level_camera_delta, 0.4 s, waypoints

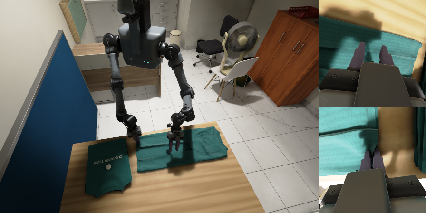R -157 1040 580, 17 97 -18, -97 14 -19, 9. L 100 943 468, -8 83 -55, -96 -21 -18, 36. Base. Camera 1838, 1 75 67, 100 -1 0

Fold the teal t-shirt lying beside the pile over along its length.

R504502502500500500497 L500500500 B500500500
